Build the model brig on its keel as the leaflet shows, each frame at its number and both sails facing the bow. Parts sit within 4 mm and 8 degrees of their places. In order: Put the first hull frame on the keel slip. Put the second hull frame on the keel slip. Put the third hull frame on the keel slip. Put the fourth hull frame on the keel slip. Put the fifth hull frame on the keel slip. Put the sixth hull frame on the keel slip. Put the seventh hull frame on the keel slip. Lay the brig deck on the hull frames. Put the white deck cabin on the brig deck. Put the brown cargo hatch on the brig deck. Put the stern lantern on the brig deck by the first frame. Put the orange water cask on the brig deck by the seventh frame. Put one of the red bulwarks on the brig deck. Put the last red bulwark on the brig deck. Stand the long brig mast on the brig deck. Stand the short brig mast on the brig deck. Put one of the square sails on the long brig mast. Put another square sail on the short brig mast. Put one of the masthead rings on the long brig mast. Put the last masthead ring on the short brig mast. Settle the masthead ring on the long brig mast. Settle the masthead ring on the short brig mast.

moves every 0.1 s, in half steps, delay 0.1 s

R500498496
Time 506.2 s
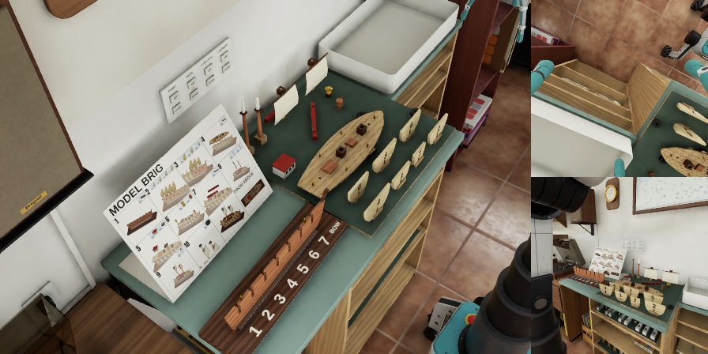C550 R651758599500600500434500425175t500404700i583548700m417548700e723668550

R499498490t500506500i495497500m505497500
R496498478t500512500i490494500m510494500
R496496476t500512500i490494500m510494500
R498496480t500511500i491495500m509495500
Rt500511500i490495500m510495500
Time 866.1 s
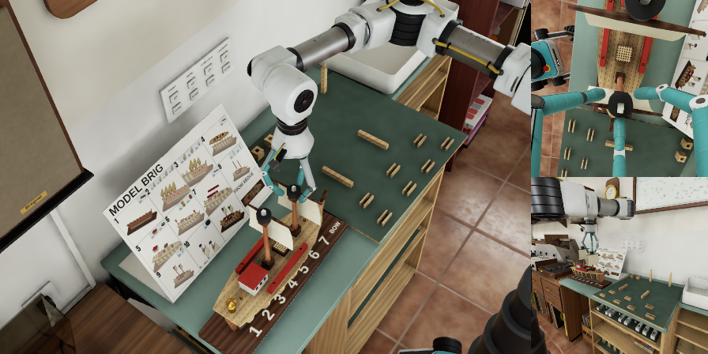C550 R503758452500600500444500583043t500472699i524514699m476514699e566692513

R502480498
R502462498
R504450496500498500500
R509450493500494500500t500497500i503502500m497502500
R518446484500484500500t500491500i508505500m492505500
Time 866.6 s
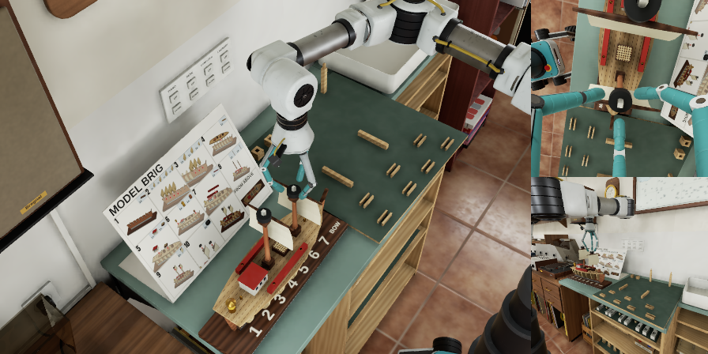C550 R503753452500600500444500583043t500472699i524514699m476514699e566690513

R530438477500474500500t500486500i512507500m488507500
R546434466500464500500t500486500i513507500m487507500
R556434459500460500500t500491500m491505500
R565440452500460500500
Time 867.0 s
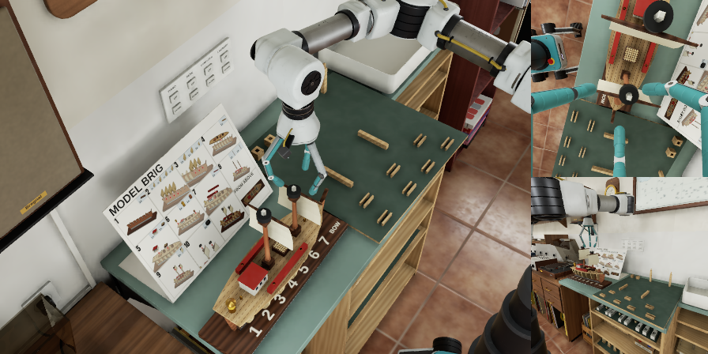C550 R508744448500600500432500574075t500456699i538522699m463522700e567686513

R569448449500464500500
R563460452502474500500
R552474459
R533488473
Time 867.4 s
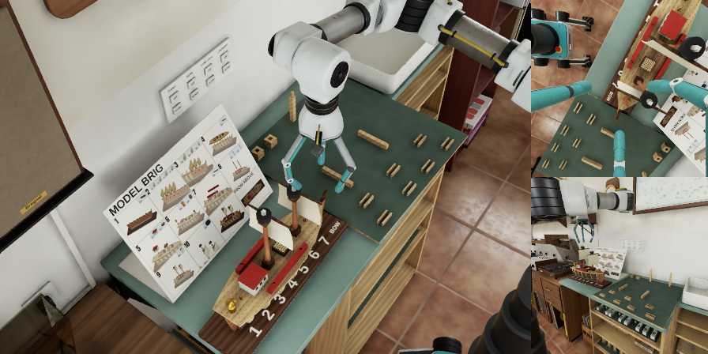C550 R517736442499600500420499560080t500454699i540523699m460523699e567683512

R518494484
hold
hold
hold
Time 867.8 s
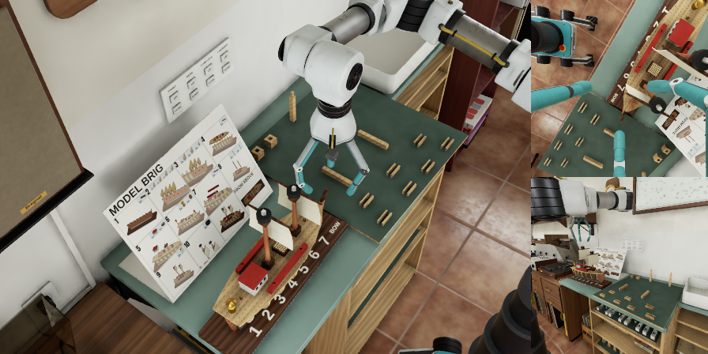C550 R521735438500600501419499558080t500454699i540523699m460523699e566682511

hold
hold
hold
hold
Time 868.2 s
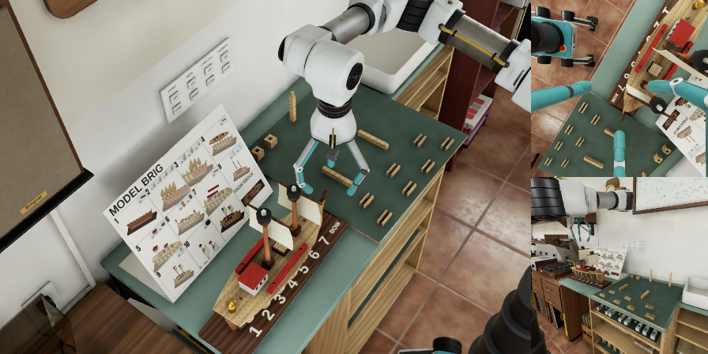C550 R521735438500600501419499559080t500454699i540523699m460523699e566682511

hold
hold
hold
hold
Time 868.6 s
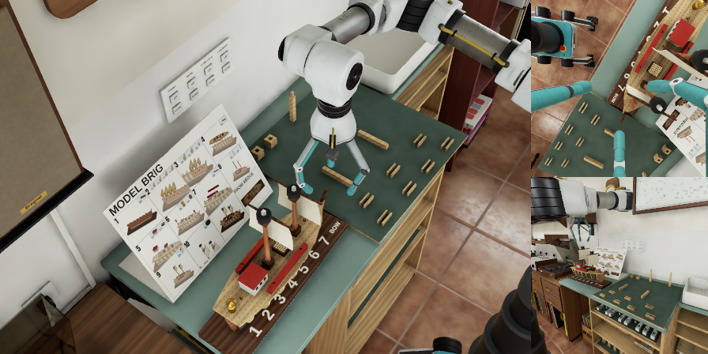C550 R521735438500600501419499559080t500454699i540523699m460523699e566682511

done
